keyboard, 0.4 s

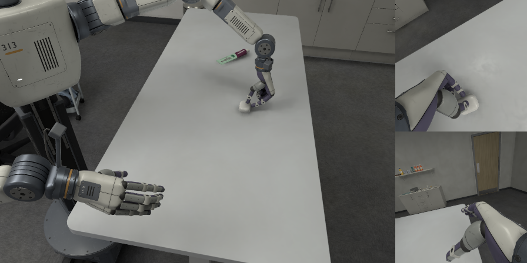R -126 550 427, 56 61 56, 79 -20 -58, 96, tips 15 -12 123, 21 106 124, 4 106 125, -13 107 122, -28 104 102. L 217 712 937, -56 82 -10, -83 -54 15, 6, tips 15 -28 123, 17 -53 124, 7 -44 65, -10 -43 58, -21 -41 53. Base. Camera 745, 0 68 74, 100 -1 0

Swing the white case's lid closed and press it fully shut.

L> a6 r38 w3 k3 l9 z43 thumb 0 29 1 index -2 -32 2 middle 0 1 7 ring 0 3 3 little 0 2 3
